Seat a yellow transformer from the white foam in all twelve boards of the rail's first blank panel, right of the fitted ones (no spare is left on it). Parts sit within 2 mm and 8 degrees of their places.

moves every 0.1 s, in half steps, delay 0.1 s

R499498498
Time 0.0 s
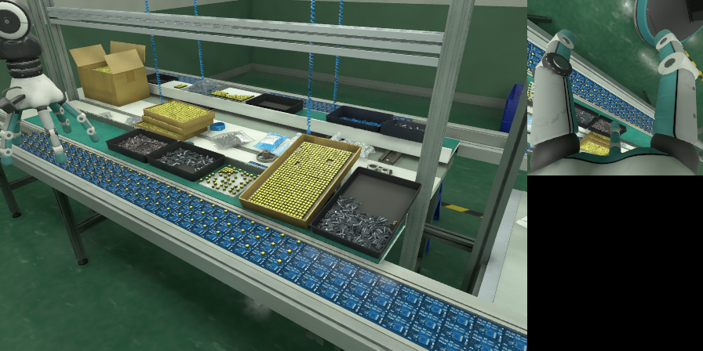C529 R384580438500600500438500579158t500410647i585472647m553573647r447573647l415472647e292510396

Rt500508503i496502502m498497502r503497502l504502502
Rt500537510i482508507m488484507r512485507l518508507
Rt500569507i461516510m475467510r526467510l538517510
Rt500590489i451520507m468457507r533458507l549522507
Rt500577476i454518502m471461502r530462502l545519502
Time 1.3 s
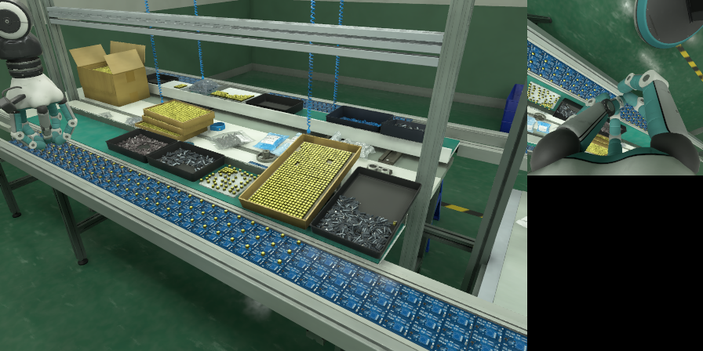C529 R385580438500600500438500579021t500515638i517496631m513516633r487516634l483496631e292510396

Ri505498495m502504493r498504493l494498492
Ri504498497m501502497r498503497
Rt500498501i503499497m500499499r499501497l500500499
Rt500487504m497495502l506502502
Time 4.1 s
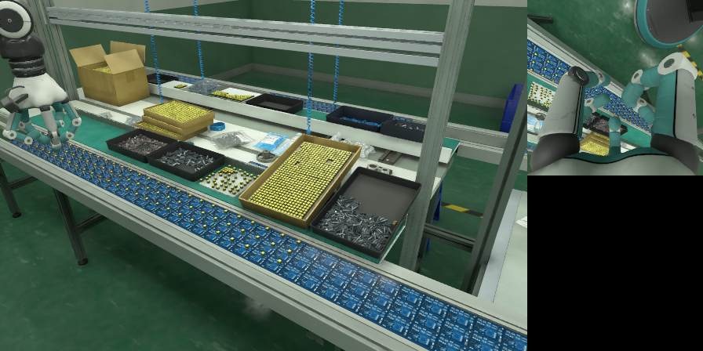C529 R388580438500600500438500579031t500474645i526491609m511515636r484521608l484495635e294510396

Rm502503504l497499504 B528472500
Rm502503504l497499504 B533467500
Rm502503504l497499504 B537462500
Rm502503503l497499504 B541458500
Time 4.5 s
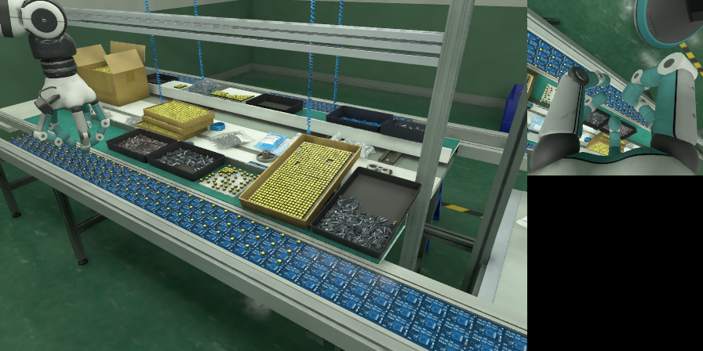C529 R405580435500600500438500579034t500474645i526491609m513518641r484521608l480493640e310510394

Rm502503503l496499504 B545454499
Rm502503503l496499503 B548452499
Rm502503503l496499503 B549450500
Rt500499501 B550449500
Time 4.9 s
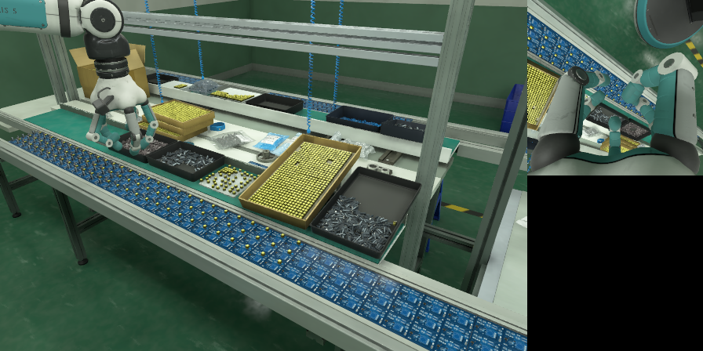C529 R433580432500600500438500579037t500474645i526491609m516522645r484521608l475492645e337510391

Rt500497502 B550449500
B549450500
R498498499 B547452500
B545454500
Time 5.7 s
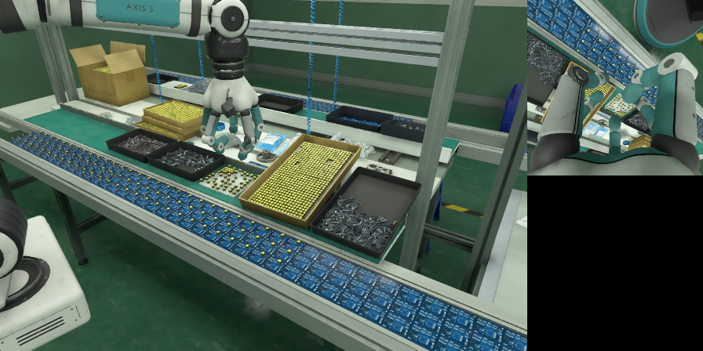C529 R488580425500600500438500579040t500472647i526491609m517523647r484521608l473491646e392510383

B523477500
B517483500
B511489500
hold
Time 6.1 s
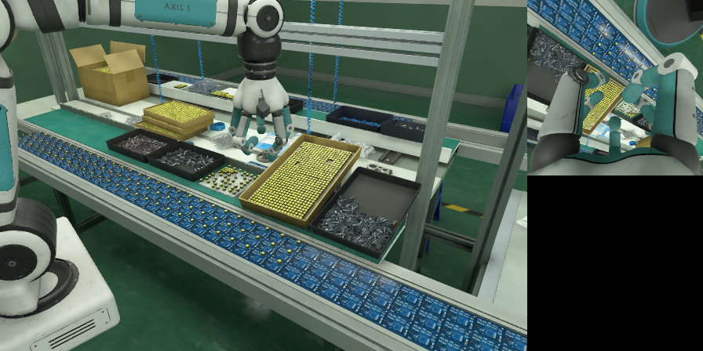C529 R501580423500600500438500579040t500472647i526491609m517523647r484521608l473491646e407510381

hold
hold
hold
hold
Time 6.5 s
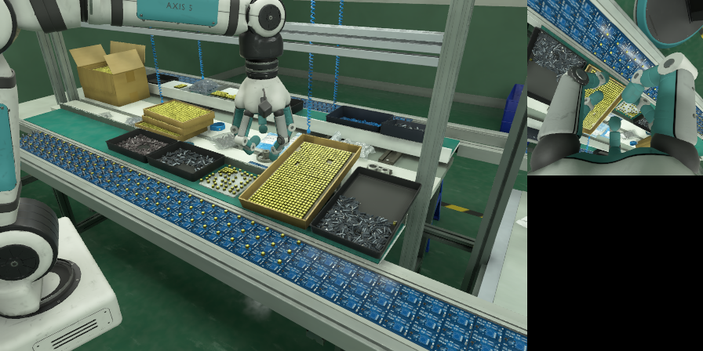C529 R501580423500600500438500579040t500472647i526491609m517523647r484521608l473491646e408510381

hold
hold
R491508504500508500500
R480522511500518500500
R466544521500522500500
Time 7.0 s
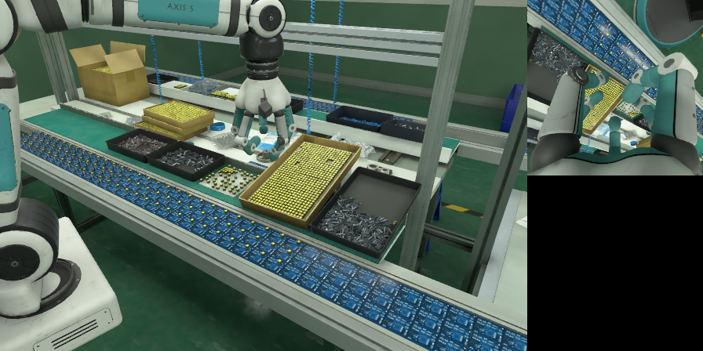C529 R500581423500600500440500580040t500472647i526491609m517523647r484521608l473491646e408510381

R455560533500522500500
R446572539502522499500
R441576542502522499500
R442574540500522500500
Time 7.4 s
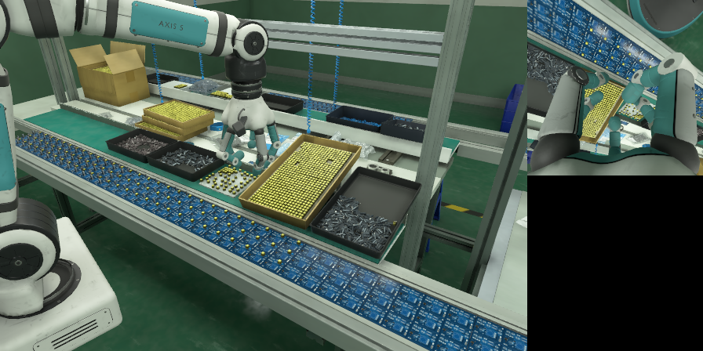C529 R492593430500600500454500589040t500472647i526491609m517523647r484521608l473491646e405509381

R450566536500522500500
R461550525502522499500
R475530515502520499500
R487512505
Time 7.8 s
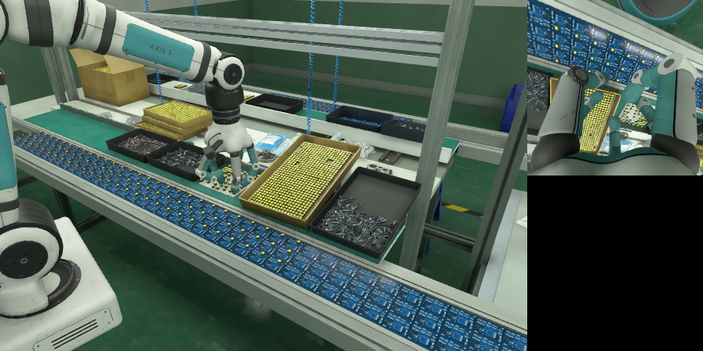C529 R481607437500600499469501595040t500472647i526491609m517523647r484521608l473491646e404509381

hold
R499500498
hold
Rt500510500
Rt500512500
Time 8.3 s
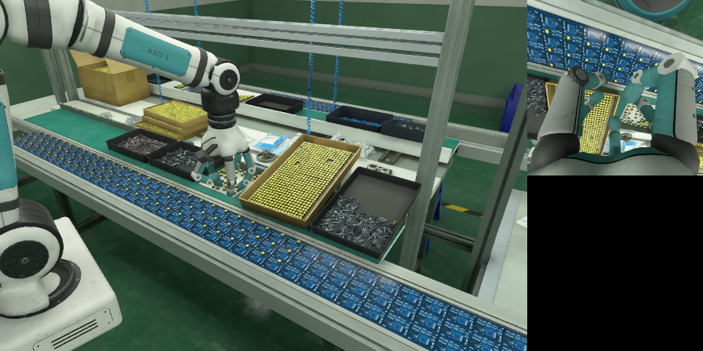C529 R479609439500600500474500596040t500472647i526491609m517523647r484521608l473491646e403509381

Rt500520492
Rt500526482
Rt500525481
Rt500519484
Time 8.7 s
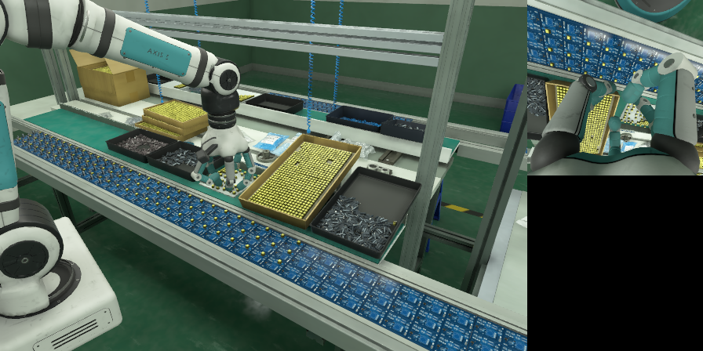C529 R479609438500600500474500596025t500494639i526491609m517523647r484521608l473491646e403509381

Rt500515486
Rt500514483
Rt500514479
Rt500510482
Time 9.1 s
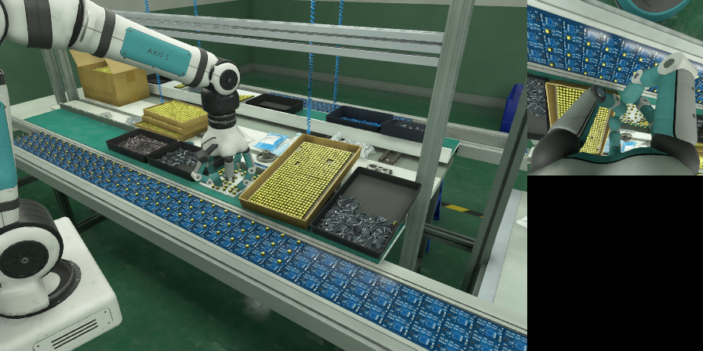C529 R479609438500600500474500596033t500518618i526491609m517523647r484521608l473491646e403509381

hold
hold
R499500513501506502500
R497500530501510502500
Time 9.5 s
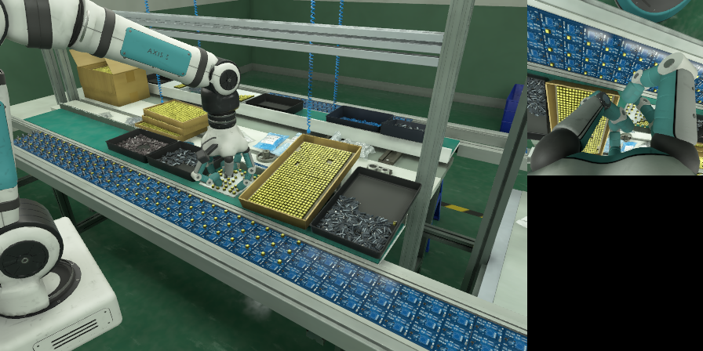C529 R479609438500600500474500596040t500528600i526491609m517523647r484521608l473491646e403509381

R494504557500512500500
R490506581500510500500
R487508599502510499500
R486506605502510499500
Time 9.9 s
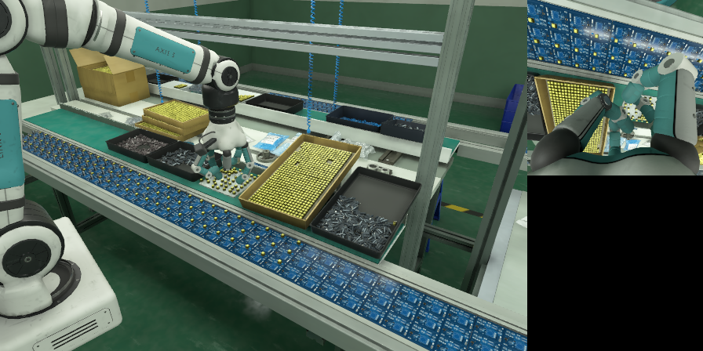C529 R478610450500600499481500598040t500528600i526491609m517523647r484521608l473491646e408510387

R487506607502510499500
R489508606502510499500
R489508606502512499500
R486506605502512499500
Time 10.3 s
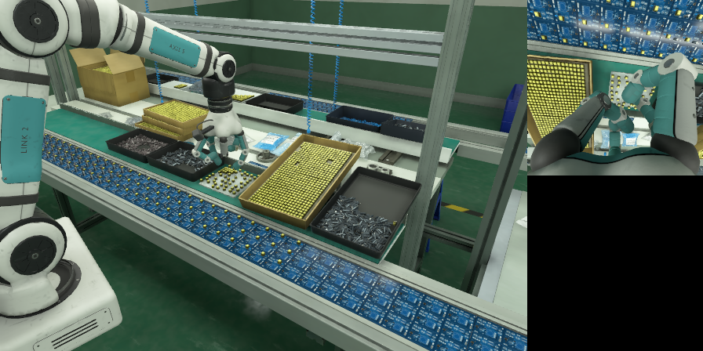C529 R475612473500600500489500599040t500528600i526491609m517523647r484521608l473491646e415514399

R487506599502510501500
R490506587502510501500
R493504566502510499500
R495502543502510499500
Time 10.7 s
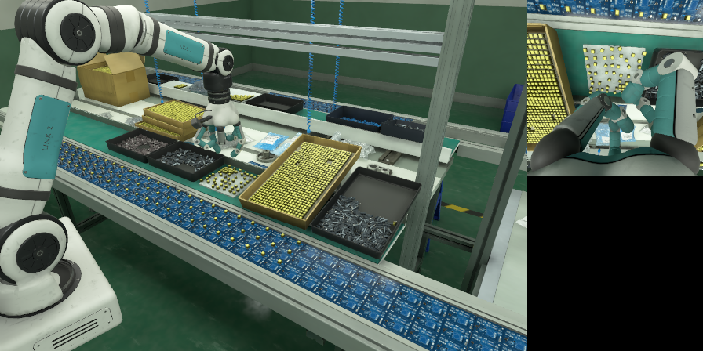C529 R472614495500600499497501600040t500528600i526491609m517523647r484521608l473491646e420520413

R496498518
hold
hold
hold
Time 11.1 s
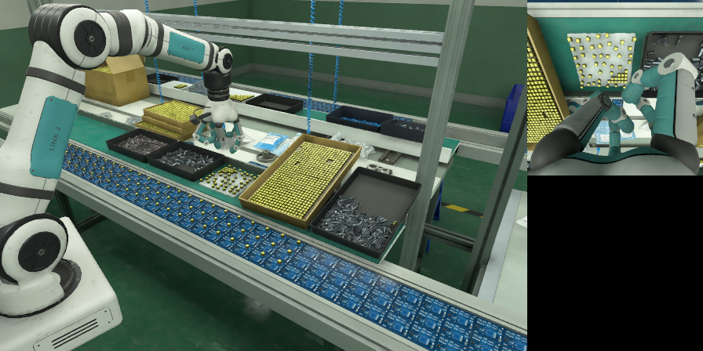C529 R471614501500600500502500600040t500528600i526491609m517523647r484521608l473491646e421522417

Rm496494501l507502501
hold
hold
R499498498m496494500l507502500
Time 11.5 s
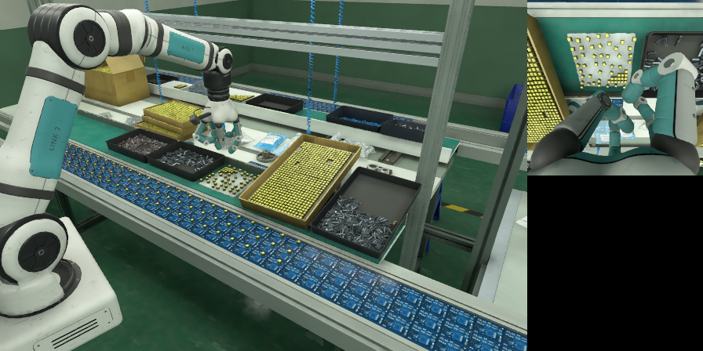C529 R471614501500600500501500600036t500528600i526491609m514519648r484521608l478493647e421522416

Rm495493499l507502499
Rl506502499
hold
hold
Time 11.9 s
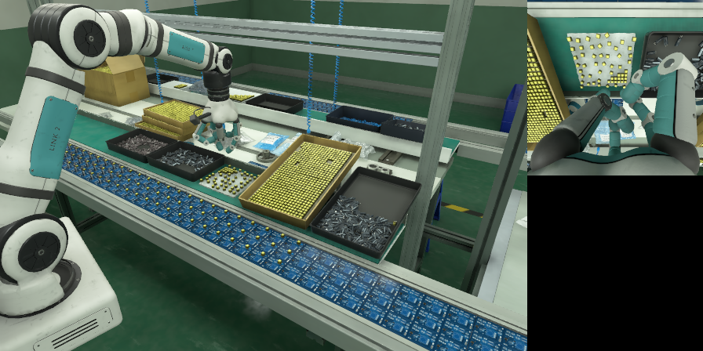C529 R471614501500600500501500600031t500528600i526491609m509513647r484521608l485495647e421522417

hold
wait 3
R501498496500486500500
R502500491500470500500
R502502485500464500500
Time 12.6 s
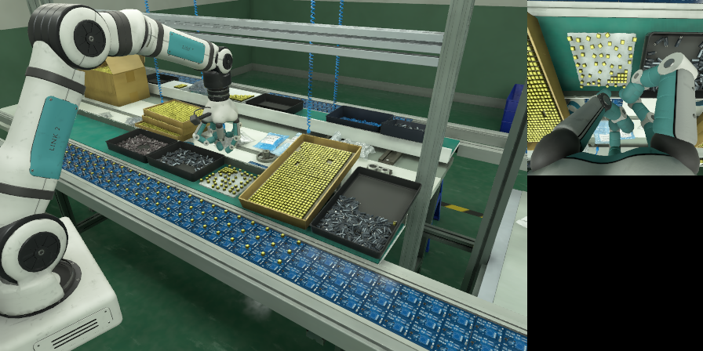C529 R471614501500600500498500600030t500528600i526491609m509512647r484521608l486495647e421522417

R501504481500466500500
R500506477500466500500
R501506473502464499500
R502508467502464499500
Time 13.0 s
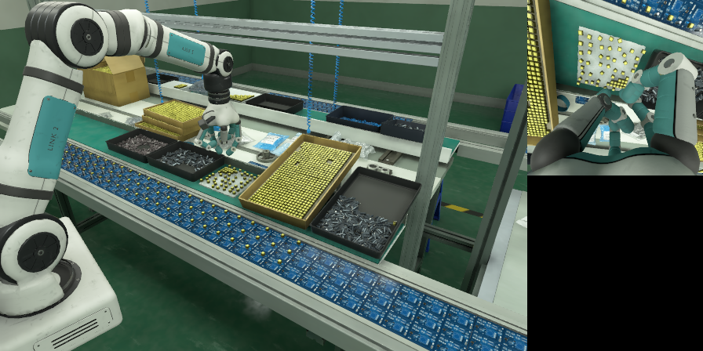C529 R471616497500600500472500596030t500528600i526491609m509512647r484521608l486495647e420521415

R502512462500466500500
R503514458500466500500
R503514456500466500500
R501516456500464500500
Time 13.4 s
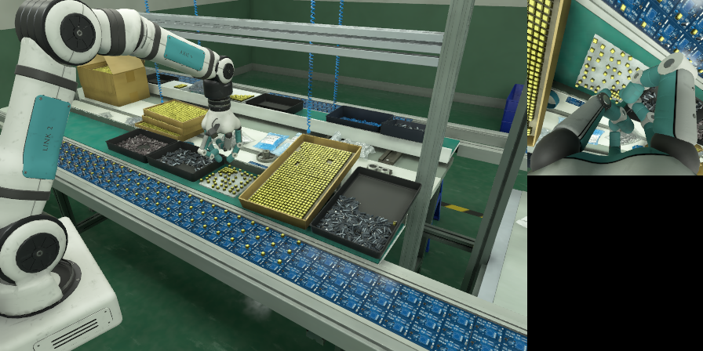C529 R472618490499600500448499585030t500528600i526491609m509512647r484521608l486495647e419519410

R501518458499464498500
R503522464499466498500
R501522473500466500500
R500524484500466500500
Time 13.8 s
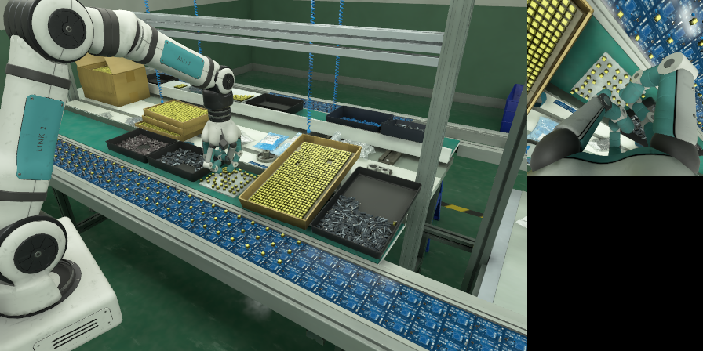C529 R473623482500600500427500569030t500528600i526491609m509512647r484521608l486495647e418517406

R500524492500466500500
R501520496500472500500
R501516498500480500500
R499508498500490500500
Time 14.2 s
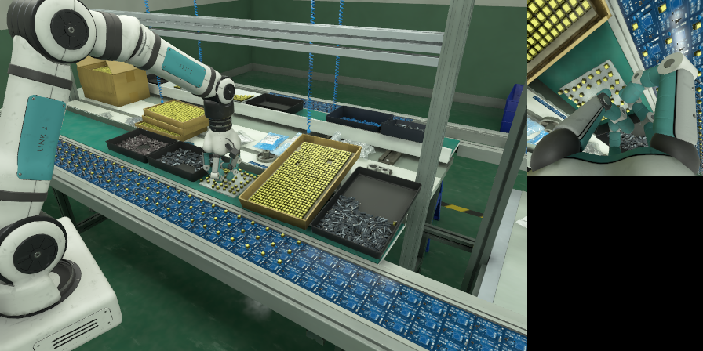C529 R473628480500600500413500550030t500528600i526491609m509512647r484521608l486495647e419518407

hold
hold
hold
hold
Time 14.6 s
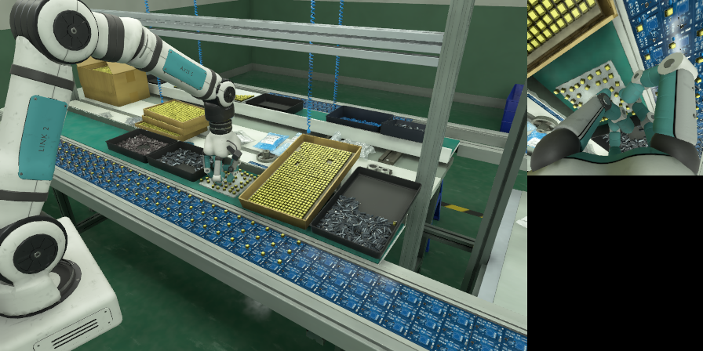C529 R473629480500600500411500545030t500528600i526491609m509512647r484521608l486495647e420518408

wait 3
R500484500
R495472503500498500500
R481472513500484500500
R465482524500472500500
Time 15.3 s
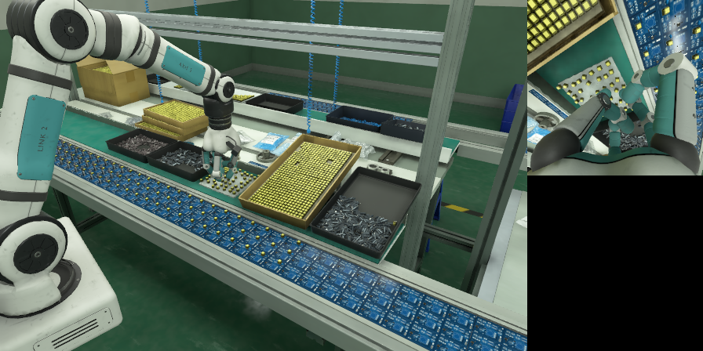C529 R472626481500600500410500544030t500528600i526491609m509512647r484521608l486495647e419517407

R455492535500464500500
R452500539500464500500
R459510533500464500500
R471520522502466499500
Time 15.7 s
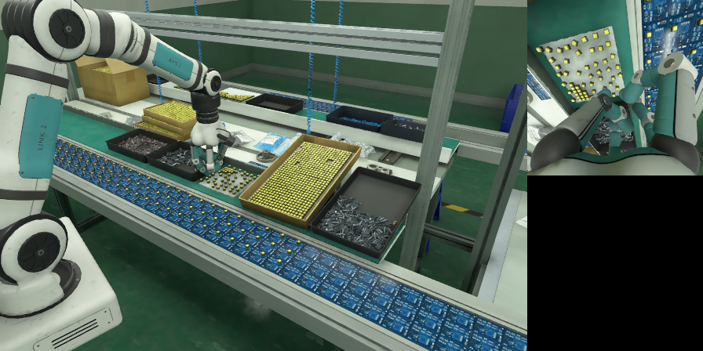C529 R463625488500600499402500520030t500528600i526491609m509512647r484521608l486495647e416518409

R484524510502472501500
R494522502501478502500
R499512498
hold
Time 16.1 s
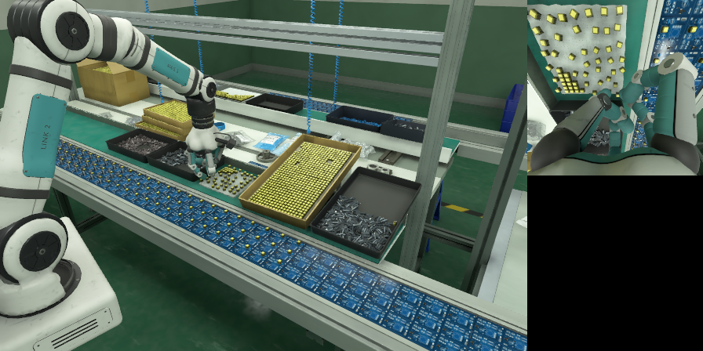C529 R460630491499600499400499500030t500528600i526491609m509512647r484521608l486495647e416519412

hold
hold
hold
hold
hold
